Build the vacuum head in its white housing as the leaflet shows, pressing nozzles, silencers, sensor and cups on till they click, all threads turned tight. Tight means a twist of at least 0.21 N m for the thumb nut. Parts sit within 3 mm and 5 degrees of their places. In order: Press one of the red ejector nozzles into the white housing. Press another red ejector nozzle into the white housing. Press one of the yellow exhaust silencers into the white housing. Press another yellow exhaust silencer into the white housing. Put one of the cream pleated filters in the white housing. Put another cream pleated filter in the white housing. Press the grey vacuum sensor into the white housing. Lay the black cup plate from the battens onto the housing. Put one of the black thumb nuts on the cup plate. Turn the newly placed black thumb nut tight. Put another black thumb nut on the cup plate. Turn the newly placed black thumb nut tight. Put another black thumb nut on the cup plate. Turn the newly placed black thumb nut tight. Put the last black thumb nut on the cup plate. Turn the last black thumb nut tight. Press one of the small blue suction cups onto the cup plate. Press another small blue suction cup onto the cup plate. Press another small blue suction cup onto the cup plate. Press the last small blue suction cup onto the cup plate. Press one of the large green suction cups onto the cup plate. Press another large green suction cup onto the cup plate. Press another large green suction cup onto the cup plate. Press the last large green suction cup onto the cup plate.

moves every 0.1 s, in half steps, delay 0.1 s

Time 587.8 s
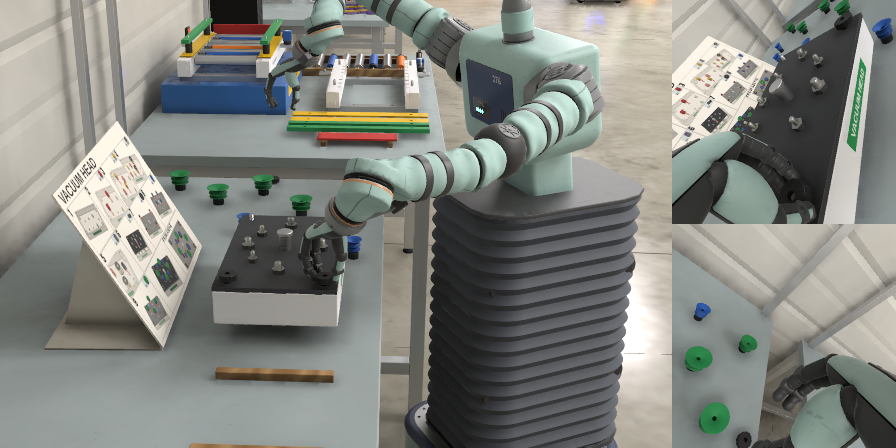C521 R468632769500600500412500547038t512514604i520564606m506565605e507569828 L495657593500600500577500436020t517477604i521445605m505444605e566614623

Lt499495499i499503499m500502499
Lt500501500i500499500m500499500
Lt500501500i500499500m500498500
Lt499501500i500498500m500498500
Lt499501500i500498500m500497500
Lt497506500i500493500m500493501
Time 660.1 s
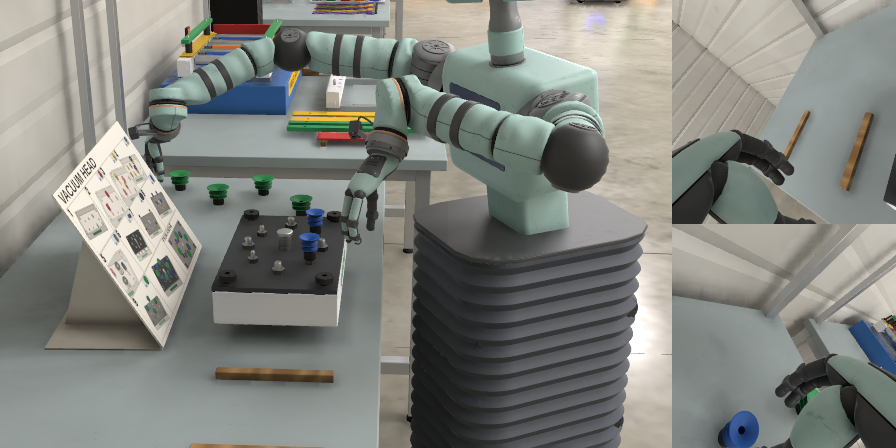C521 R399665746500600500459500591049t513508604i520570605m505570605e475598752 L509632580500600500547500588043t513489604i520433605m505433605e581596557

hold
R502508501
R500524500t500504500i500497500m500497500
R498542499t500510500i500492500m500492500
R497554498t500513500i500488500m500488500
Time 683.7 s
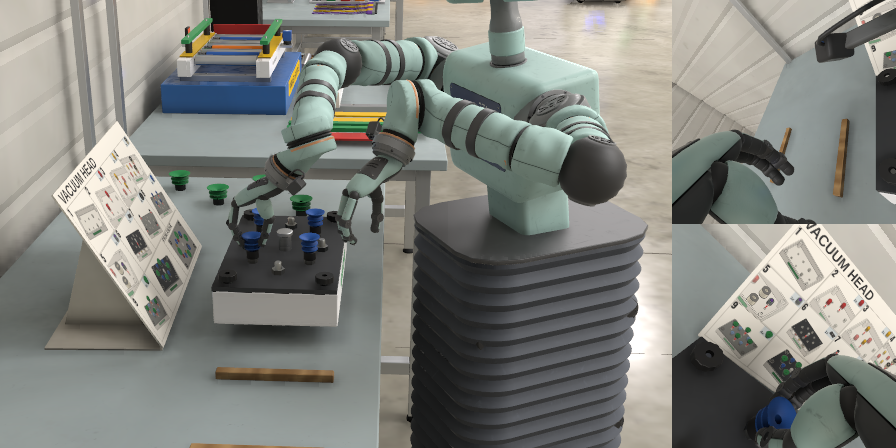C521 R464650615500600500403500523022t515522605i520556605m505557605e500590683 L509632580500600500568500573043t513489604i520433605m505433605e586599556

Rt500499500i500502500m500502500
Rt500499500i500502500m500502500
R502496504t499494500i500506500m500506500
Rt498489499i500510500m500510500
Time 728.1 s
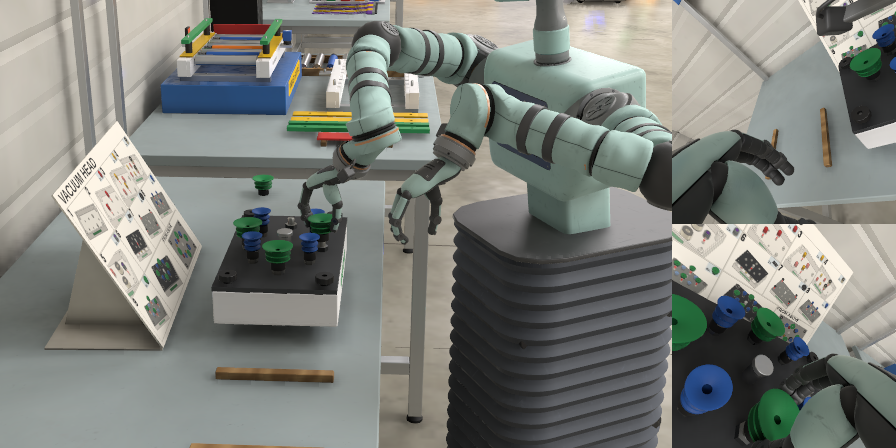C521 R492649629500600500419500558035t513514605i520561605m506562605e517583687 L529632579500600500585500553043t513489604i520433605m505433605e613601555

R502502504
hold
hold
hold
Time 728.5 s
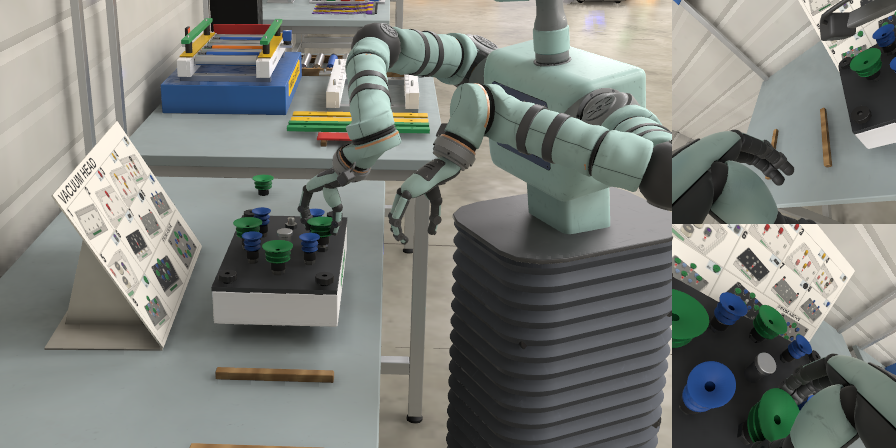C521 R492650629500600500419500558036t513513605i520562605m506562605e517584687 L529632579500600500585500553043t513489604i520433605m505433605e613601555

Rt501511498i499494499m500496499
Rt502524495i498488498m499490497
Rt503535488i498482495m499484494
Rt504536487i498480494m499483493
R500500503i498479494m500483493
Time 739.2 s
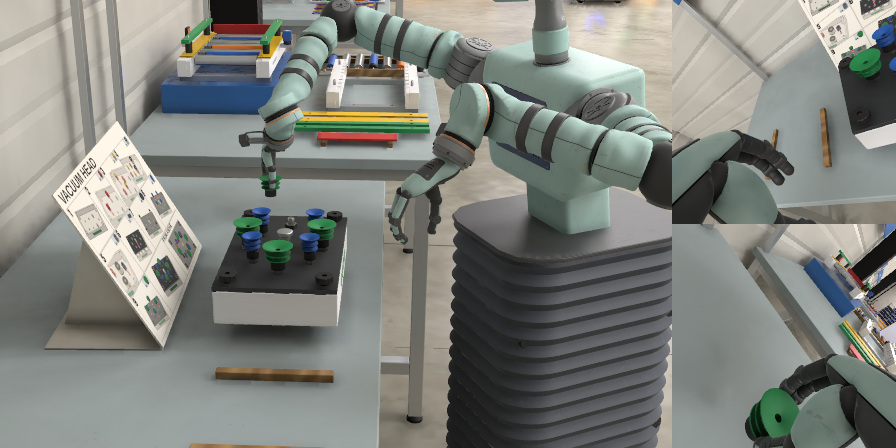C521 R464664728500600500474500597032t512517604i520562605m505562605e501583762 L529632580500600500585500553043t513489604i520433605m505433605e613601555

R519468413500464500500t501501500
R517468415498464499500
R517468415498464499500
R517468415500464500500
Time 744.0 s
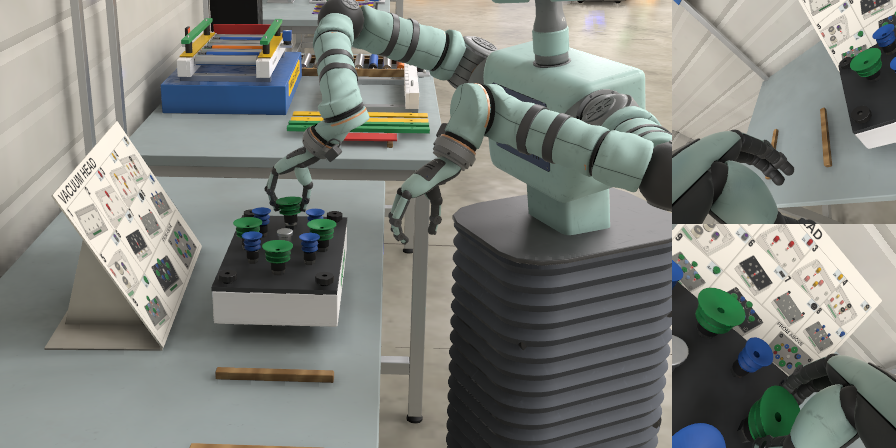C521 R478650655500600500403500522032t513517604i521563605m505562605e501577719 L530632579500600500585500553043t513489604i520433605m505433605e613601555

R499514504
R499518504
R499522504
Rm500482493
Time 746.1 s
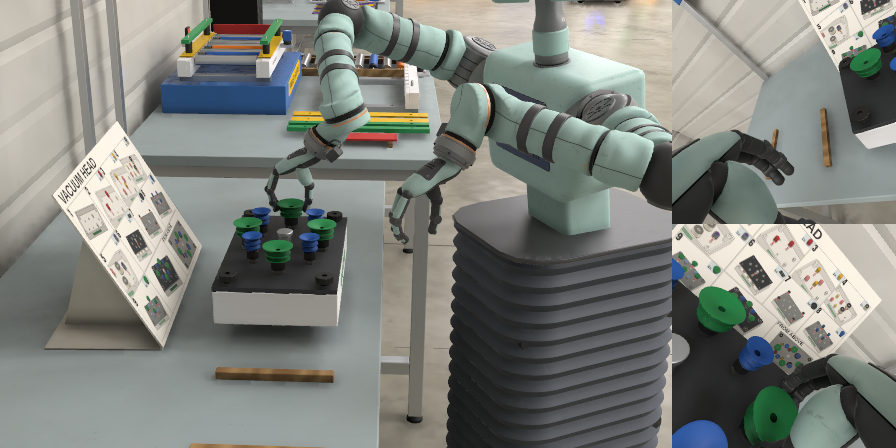C521 R478650655500600500403500523043t513511605i521567605m505566605e501577719 L530632579500600500585500553043t513489604i520433605m505433605e613601555

Ri499508500m500509500
Rt500495500
Rt500500501
hold
Rt500502500
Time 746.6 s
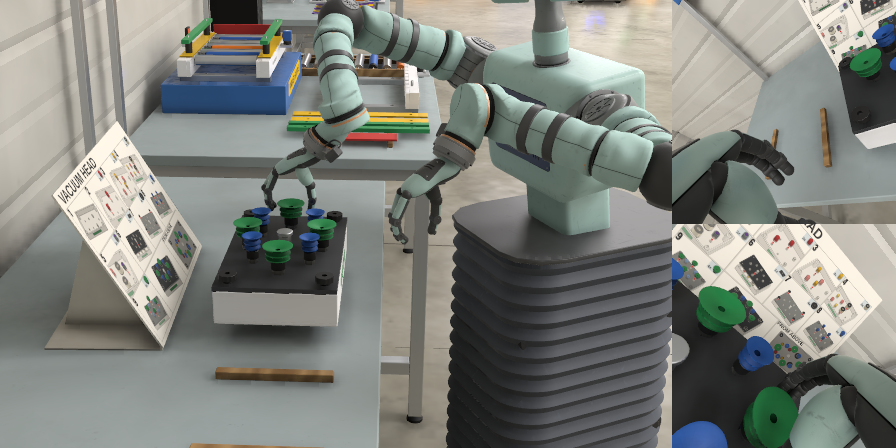C521 R478650655500600500403500523060t513502605i520575605m505575605e501577719 L529632579500600500585500553043t513489604i520433605m505433605e613601555

hold
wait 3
R500486503
R500476503
R502472504
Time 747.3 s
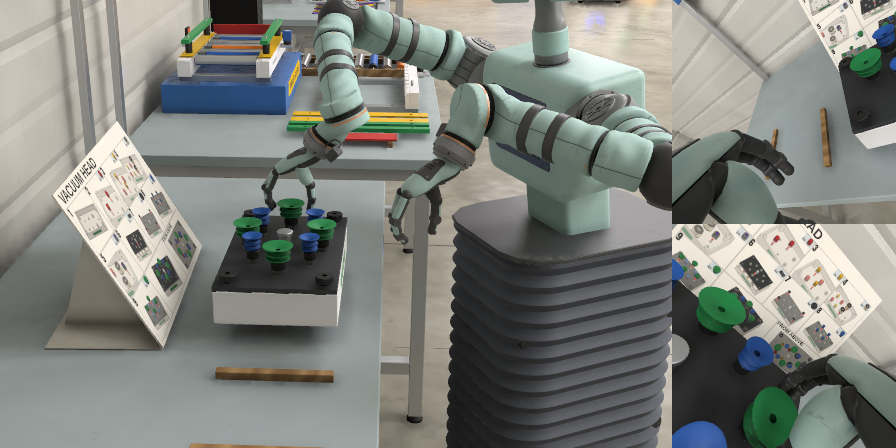C521 R478649655500600500403500522058t513504604i520575605m505575605e502575719 L529632579500600500585500553043t513489604i520433605m505433605e613601555

R502474507
R500480510
R498484516
R498490536
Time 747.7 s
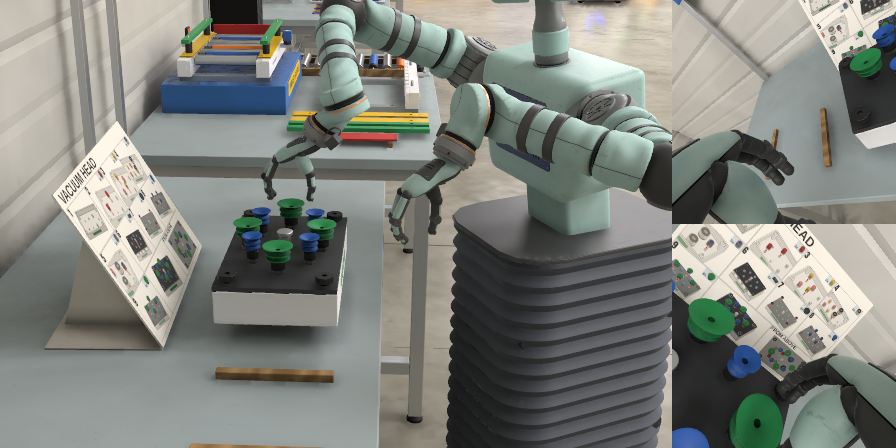C521 R478644656500600500403500522058t513504604i520575605m505575605e502573722 L529632579500600500585500553043t513489604i520433605m505433605e613601555

R496496558
R493504581
R492510595e492504582
R492512600e496510588
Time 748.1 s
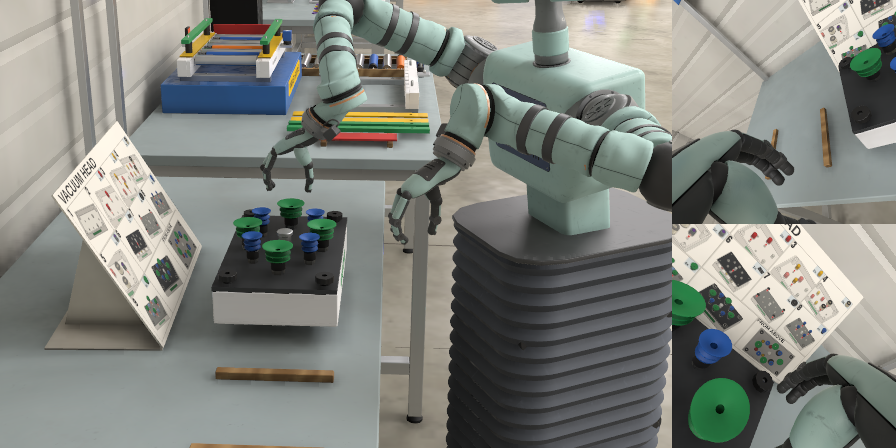C521 R476644670500600500403500522059t513504604i520575605m505575605e501572737 L529632579500600500585500553043t513489604i520433605m505433605e613601555

R492512600
R492512600
R491512597
R492512590
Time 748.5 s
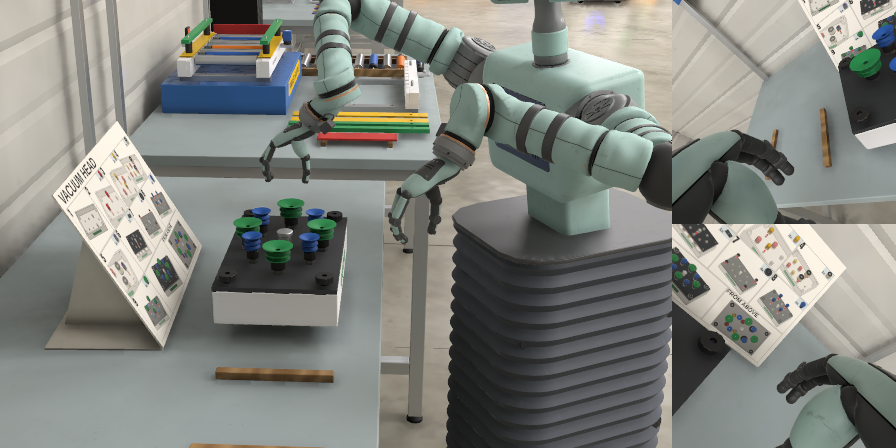C521 R474648691500600499402500522059t513504604i520575605m505575605e503573757 L529632580500600500585500553043t513489604i520433605m505433605e613601555

R493510578
R496506555
R498502532
R501498516
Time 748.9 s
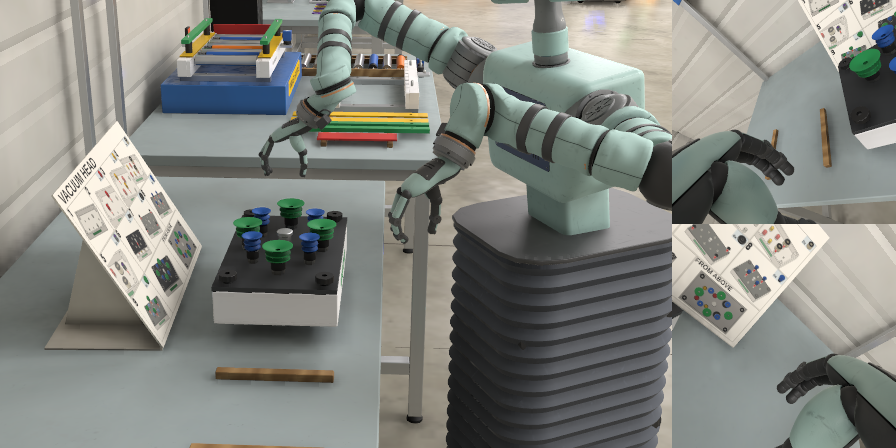C521 R472650706500600500403500522059t513504604i520575605m505575605e507575769 L529632580500600500585500553043t513489604i520433605m505433605e613601555

R502498504
hold
hold
hold
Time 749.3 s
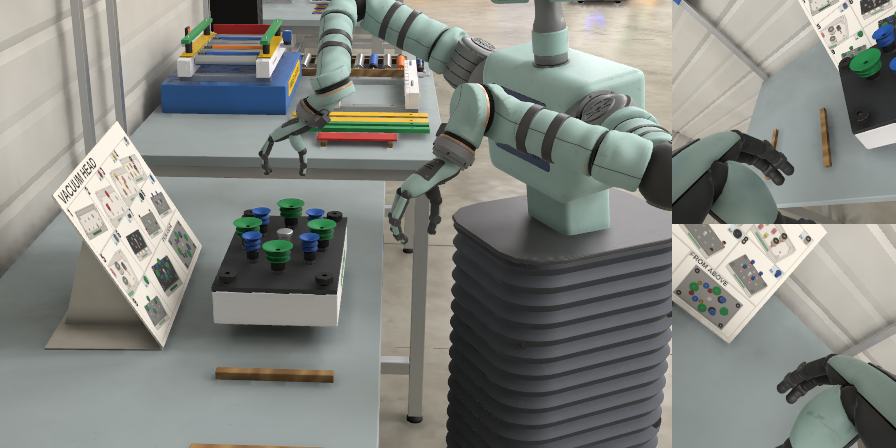C521 R472650707500600500403500522059t513504604i520575605m505575605e507575769 L529632580500600500585500553043t513489604i520433605m505433605e613601555

hold
hold
hold
hold
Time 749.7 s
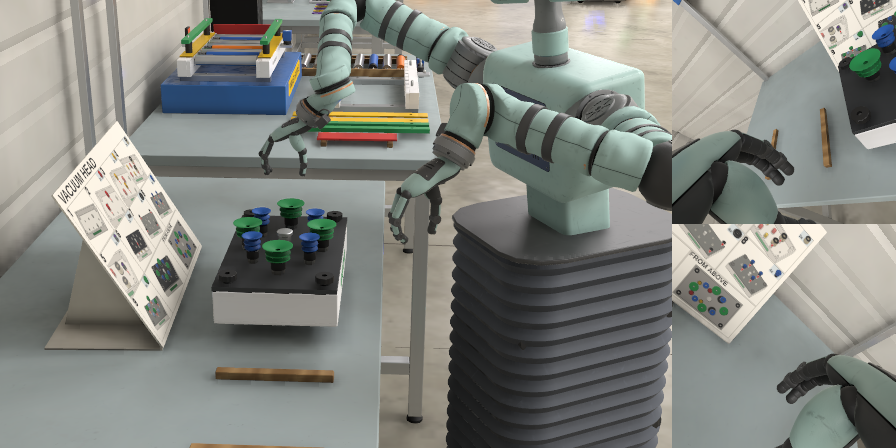C521 R472650707500600500403500523059t513504604i520575605m505575605e507575769 L529632580500600500585500553043t513489604i520433605m505433605e613601555

hold
hold
hold
hold
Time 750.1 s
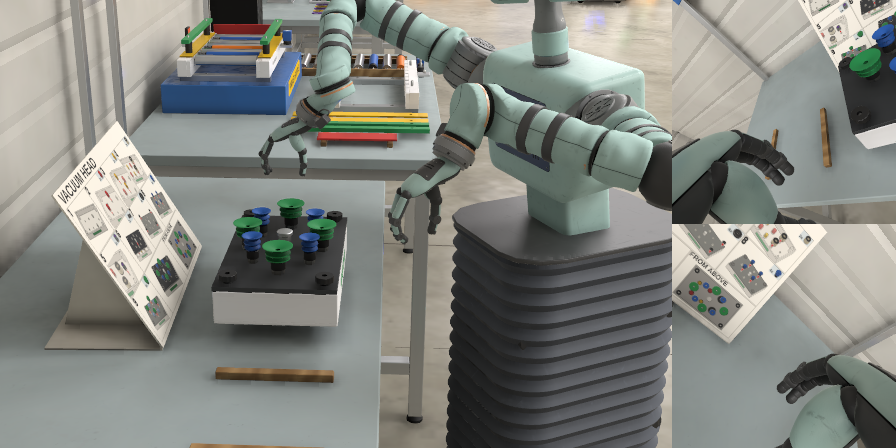C521 R472650707500600500403500523059t513504604i520575605m505575605e507575769 L529632580500600500585500553043t513489604i520433605m505433605e613601555

done
